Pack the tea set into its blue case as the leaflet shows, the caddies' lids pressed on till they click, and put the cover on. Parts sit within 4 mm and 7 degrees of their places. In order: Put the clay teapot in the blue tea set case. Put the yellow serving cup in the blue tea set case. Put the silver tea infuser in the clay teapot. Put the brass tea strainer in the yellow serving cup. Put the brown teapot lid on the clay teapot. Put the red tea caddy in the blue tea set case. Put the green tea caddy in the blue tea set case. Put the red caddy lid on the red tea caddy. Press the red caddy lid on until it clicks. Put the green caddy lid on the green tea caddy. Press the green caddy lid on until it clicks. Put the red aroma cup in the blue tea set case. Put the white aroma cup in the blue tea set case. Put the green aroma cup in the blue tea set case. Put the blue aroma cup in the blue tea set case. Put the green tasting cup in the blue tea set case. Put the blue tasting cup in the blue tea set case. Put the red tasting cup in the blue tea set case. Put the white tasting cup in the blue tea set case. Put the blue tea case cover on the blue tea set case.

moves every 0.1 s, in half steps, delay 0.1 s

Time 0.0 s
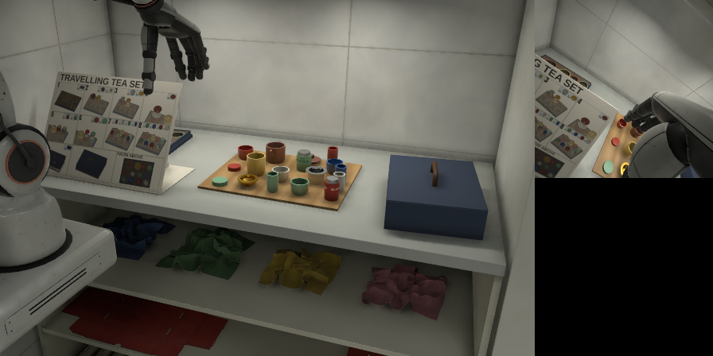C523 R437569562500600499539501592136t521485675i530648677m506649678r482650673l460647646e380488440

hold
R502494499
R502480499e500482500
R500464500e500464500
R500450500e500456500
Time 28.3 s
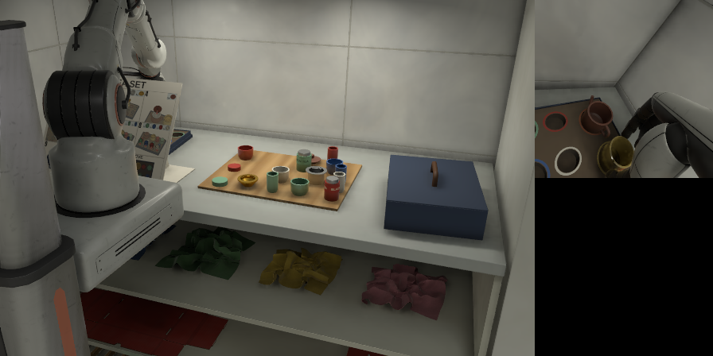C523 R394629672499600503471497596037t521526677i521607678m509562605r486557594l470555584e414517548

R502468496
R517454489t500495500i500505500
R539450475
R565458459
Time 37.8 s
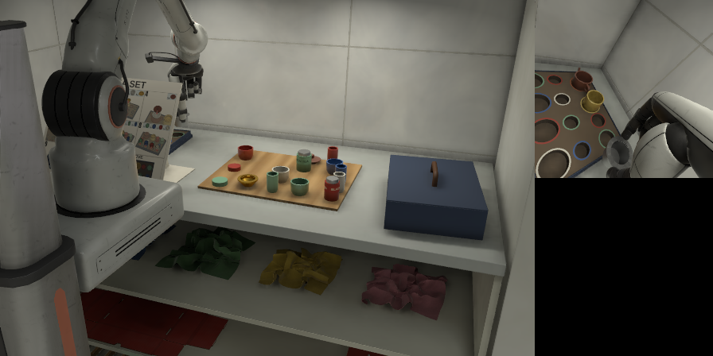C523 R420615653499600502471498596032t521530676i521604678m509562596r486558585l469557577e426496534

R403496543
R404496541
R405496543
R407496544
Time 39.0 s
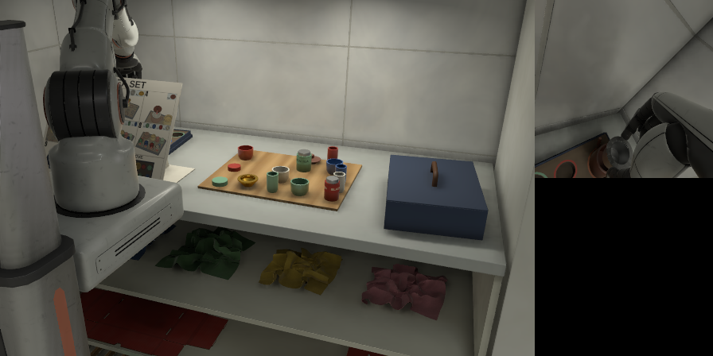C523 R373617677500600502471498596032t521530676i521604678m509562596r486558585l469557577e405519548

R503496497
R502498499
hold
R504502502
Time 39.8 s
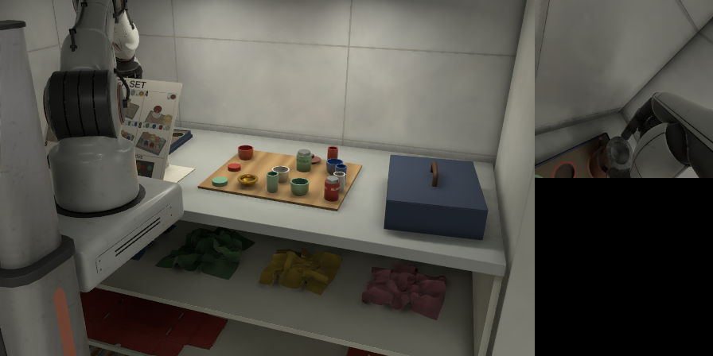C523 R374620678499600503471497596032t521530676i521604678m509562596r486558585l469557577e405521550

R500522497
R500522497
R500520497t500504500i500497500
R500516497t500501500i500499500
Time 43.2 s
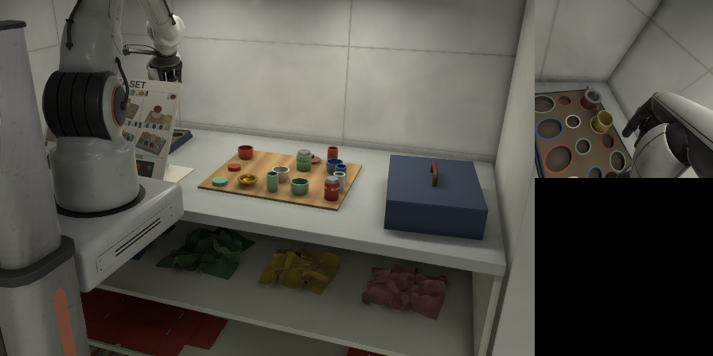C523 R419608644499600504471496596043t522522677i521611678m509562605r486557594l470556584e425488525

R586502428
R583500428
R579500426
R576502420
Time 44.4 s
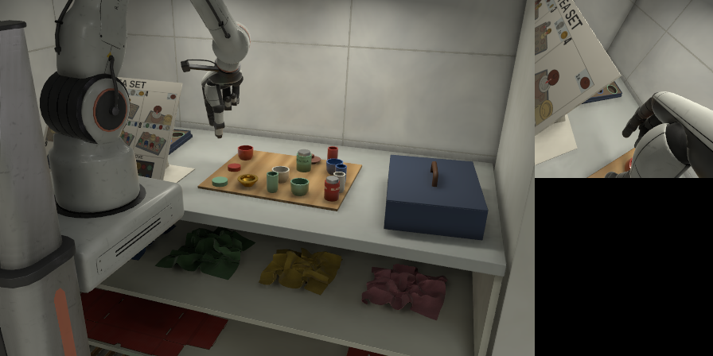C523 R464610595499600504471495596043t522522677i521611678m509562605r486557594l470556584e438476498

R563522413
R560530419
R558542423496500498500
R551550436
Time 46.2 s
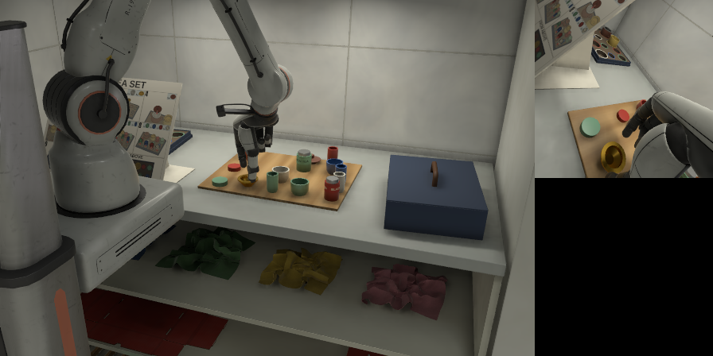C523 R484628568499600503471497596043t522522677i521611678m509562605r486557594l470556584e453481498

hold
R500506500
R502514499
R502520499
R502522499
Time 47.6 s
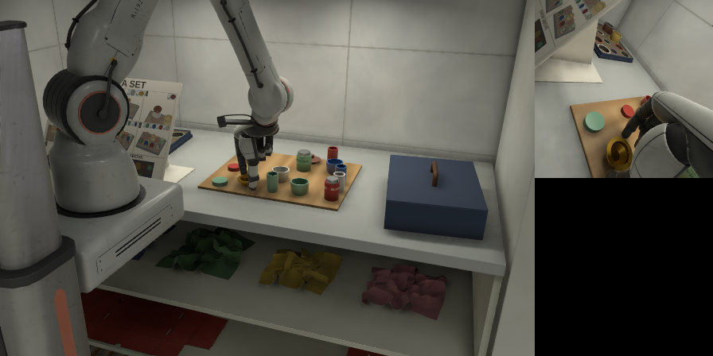C523 R484635568499600503471497596035t522528677i521606678m509562605r486557594l470556584e457484501

Rt500504500i500496500
Rt500504500i500496500
Rt500504500i500496500
Rt500502500i500499500
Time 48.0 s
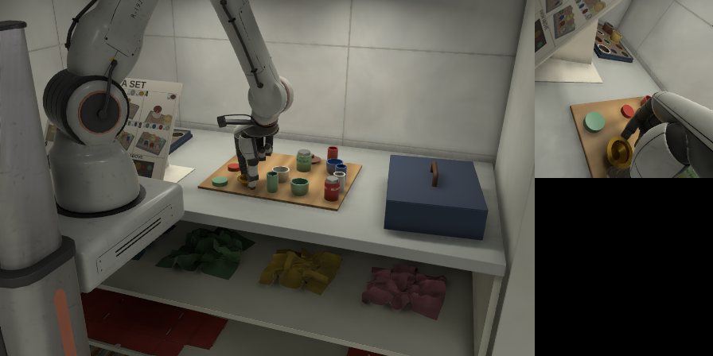C523 R484635568499600503471497596031t521531677i522604678m509562605r486557594l470556584e457484501

Rt500504499i500497499m500500496r500501497l500500497
Rm500499495r500500496
Rt500505499i500495499r500500496l501500496
Rm500500496r500500496l501501497
Rm500501496l501501497
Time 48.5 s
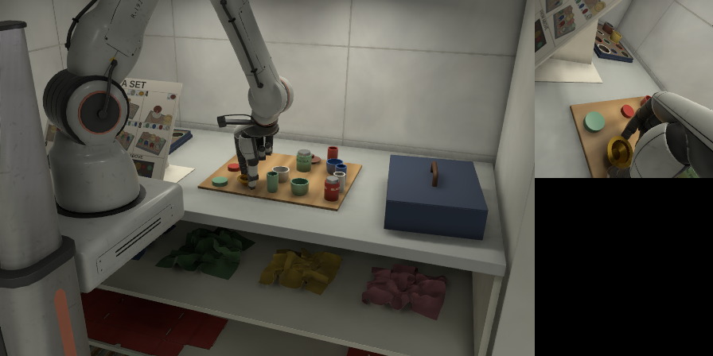C523 R484635568499600503471497596030t521531676i521603677m509561600r486557589l470556580e457484501

R499496498r500501497l500501498
R499482498
R497464500i501496500m500501499r500502498l500501499
R491444508
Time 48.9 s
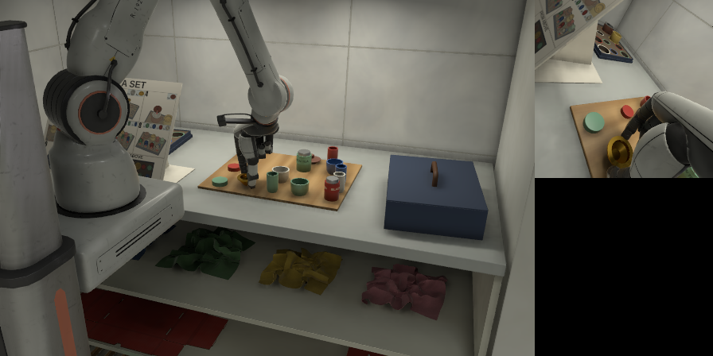C523 R484632568500600503471497596030t521531676i521603677m509562597r486558586l470557578e455482499

R481432518
R464430538
R448436557
R437448568
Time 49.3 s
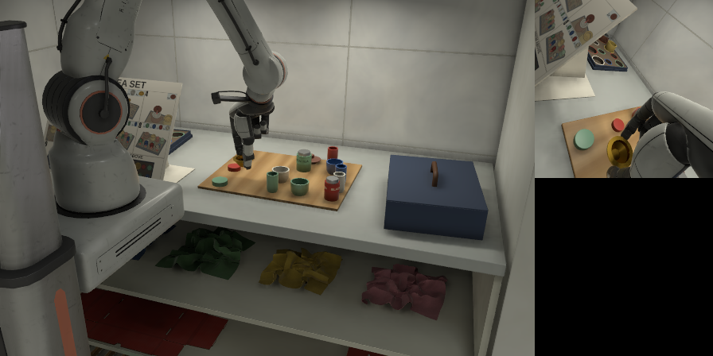C523 R477617576500600503471498596031t521531676i522604678m509563596r486559585l469558577e444476495

R432460575
R429470578
R428476579
R428482579
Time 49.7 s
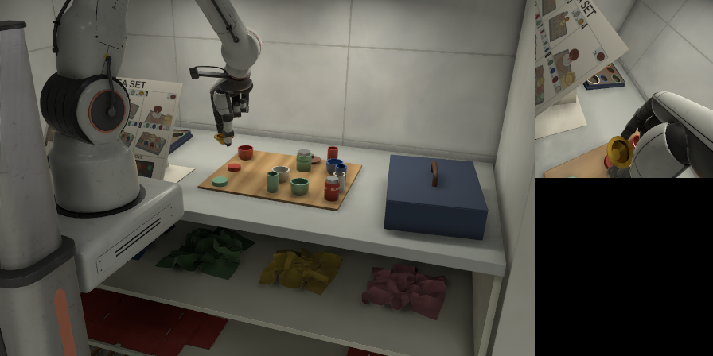C523 R464610591500600501471499596031t521531676i522604678m509563596r486559585l469558577e437475498

R429486580
R429490580
R428492579
R428494579504500502500
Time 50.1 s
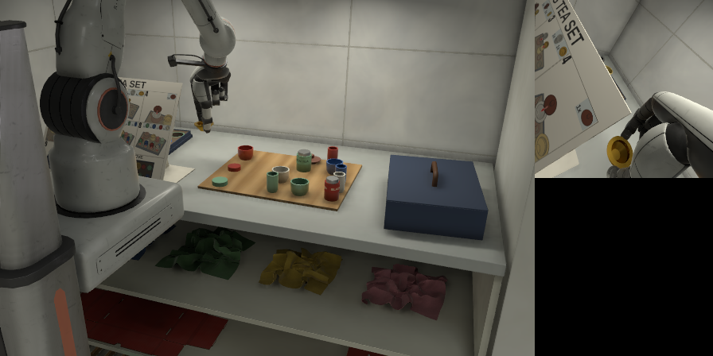C523 R448608609500600501471499596031t521531676i522604678m509563596r486559585l469558577e433478506

R429496580
R428496582
R428498582
R428498582
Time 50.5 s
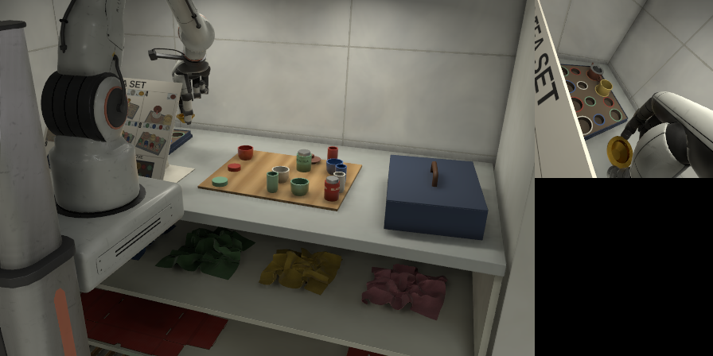C523 R430608629500600501471499596031t521531676i522604678m509563596r486559585l469558577e429483516

R429498580t501504500m500500499
R428496579
R426498580
R429502580
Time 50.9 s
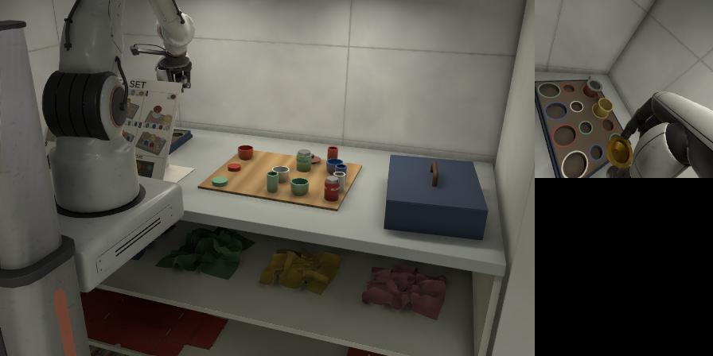C523 R415608647500600501471499596031t521531677i522604678m509563595r486559585l469558577e423491528

R431508579
R431516579
R436524573
R448534559
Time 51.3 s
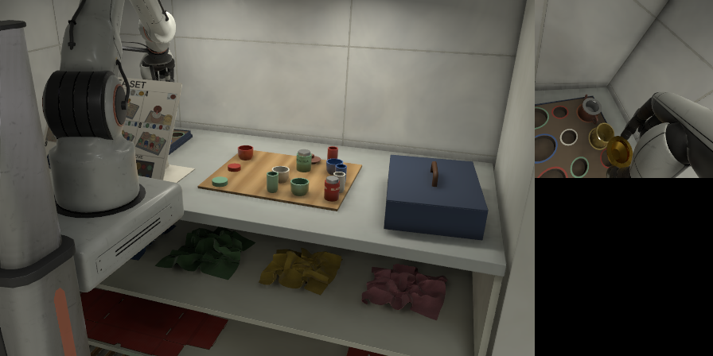C523 R401611663500600501471499596031t522531677i522604678m509563595r486559585l469558577e417503540

R464540544504500502500
R479538525
R495532509
R503518500
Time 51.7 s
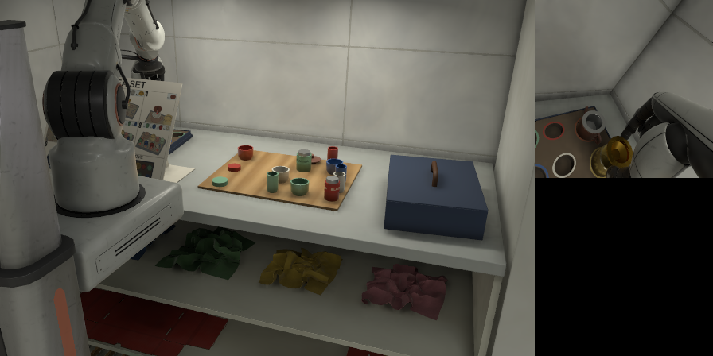C523 R394620671500600502470498596031t522531677i522604678m509563595r486559585l469558577e414512546

R503506497
hold
hold
hold
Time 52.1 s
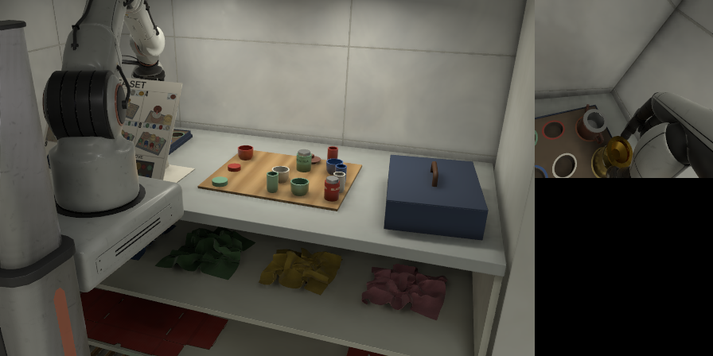C523 R394621671499600503471497596031t522531677i522604678m509563595r486559585l469558577e414512546

hold
R503496497
R505496496
hold
hold
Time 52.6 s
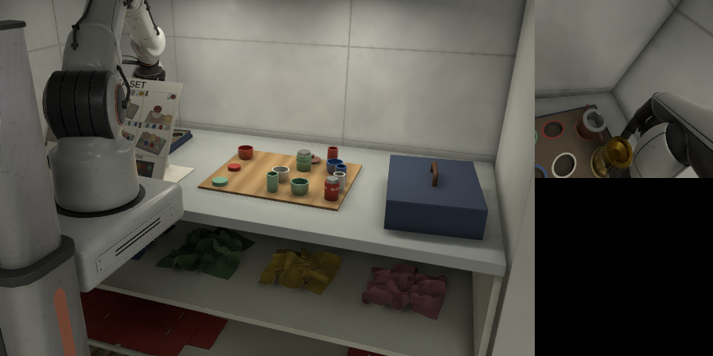C523 R394620671499600503471497596031t522531677i522604678m509563595r486559585l469558577e415512546

hold
R502502499
R502508499
R502514499
R502516499
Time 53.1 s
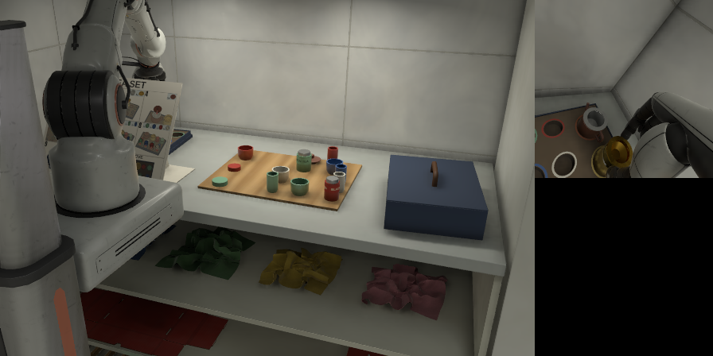C523 R394622672499600503471497596031t522531677i522604678m509563595r486559585l469558577e415513546

R502516499
R500514497t501503500i500497500
R500508497t500501500i500499500
R500506497t500499500i500501500
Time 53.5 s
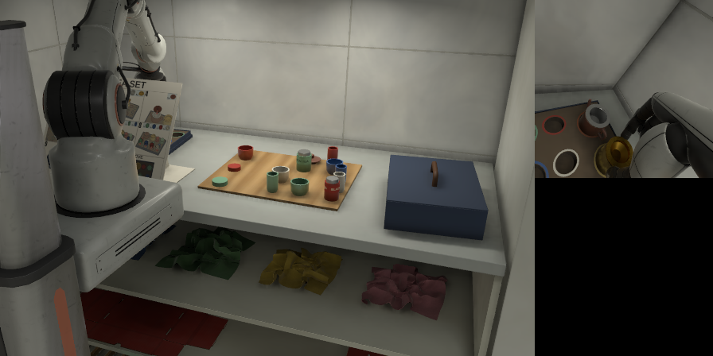C523 R394626672499600503471497596031t522531677i522604678m509563595r486559585l469558577e415515547

R500504497t500499500i500501500
Rt500498500i500502500
Rt500497500i500503500
R503498497t500494500i500504500m500500502r500500501l500500501
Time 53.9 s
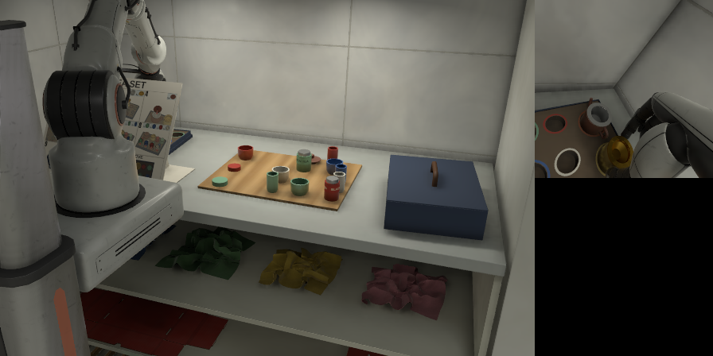C523 R394627672499600503471497596036t522528677i521607678m509563595r486559585l469558577e414515548

Ri500502500m500499506r500498504l501498503
Rm500499507r500499506l501498505
Rm500500506r499500502l500500502
Rt500496500i500506501
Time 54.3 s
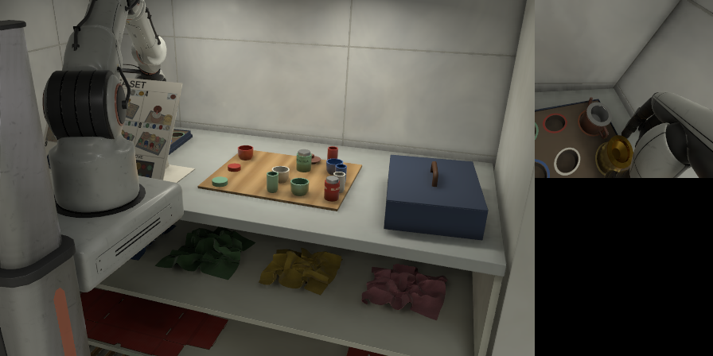C523 R394627672499600503471497596040t522524677i521609678m509562603r486558590l469557581e415515548

Rt499484502i499519502m500500502r500500499
Rt500472501i500529501m500500502r500500502l500500501
Rt500471499i500527498r500500503l500500502
Rt500477496i501519496r500500503l501499504
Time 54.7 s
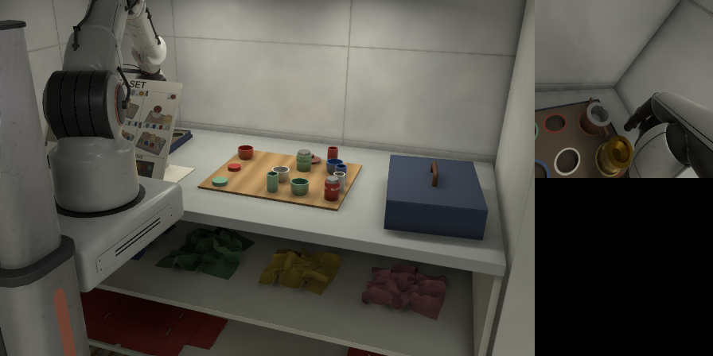C523 R394627672499600503471497596088t521492678i521641679m509562605r486558591l469557582e415515548

Rt500488497r500500503
Rr500499502l501499501
Rl501499501
R502494496t500507501i500497501
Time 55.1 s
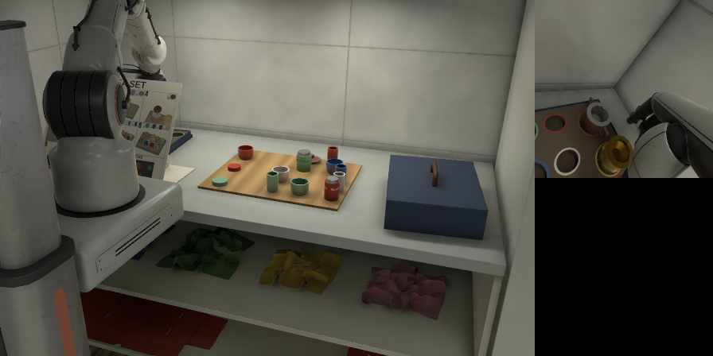C523 R394627671499600503471497596099t521485675i522648676m509562605r486557594l470555585e415515548

R510484494t500511502i500492502
R524474488t500512501i500488502
R544474478t500512500i500489500
R562480471t500510500i500490500
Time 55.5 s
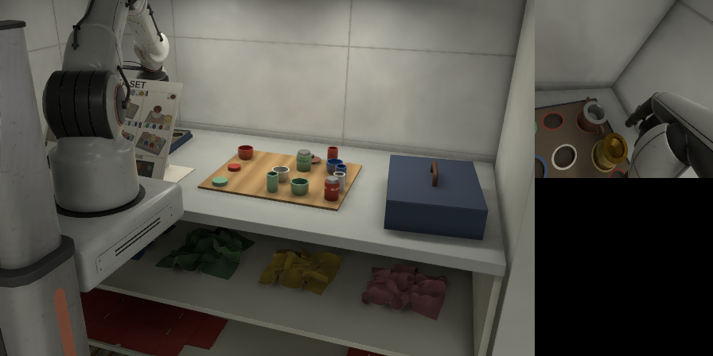C523 R400623669499600503471497596078t522499677i522635679m509562605r486557594l470555585e417511545

R573488465498498501500t500510500i500490500
R578492463t500511500i500489500
R581494463t500510500i500490500
R580496464499498498500t500509500i500490500
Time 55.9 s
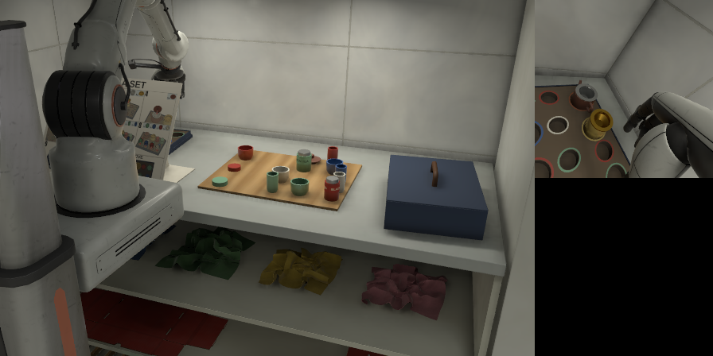C523 R416621662499600503470496595058t522513677i522621678m509562605r486557594l470555585e425505541

R580500461t500508498i500489495
R582500460t500509493i500489489
R578498463498498501500t500510486i501489481
R578498463t501508486i502489484
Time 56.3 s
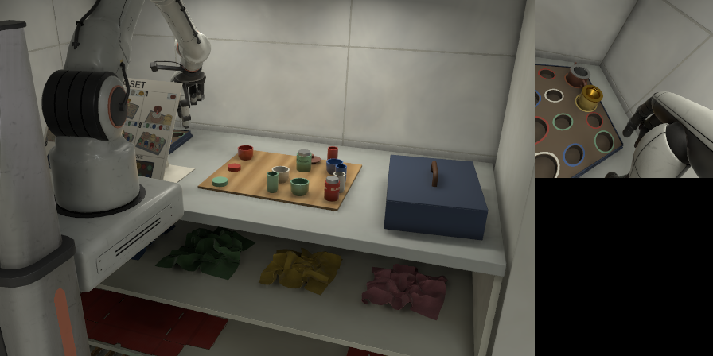C523 R433621654499600503469497595037t522525669i522605666m509562605r486557594l470555585e432501537

R581500463t500503492i502490491
R580500461499498498500t501506491i501490497
R580498461t502511493i501494499
R578498463t502510495i501494500
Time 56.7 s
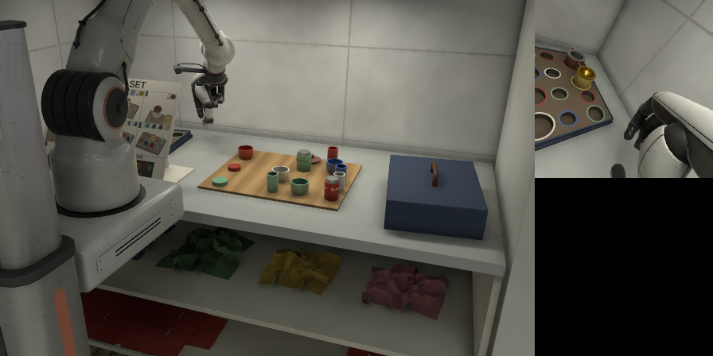C523 R453621645499600503467497594019t524537655i524592656m509562605r486557594l470555585e440499533

R578500463498498501500t501507499
R580498464t500504500i500497500
R581498463t500502500
R578498463499498498500t500502500
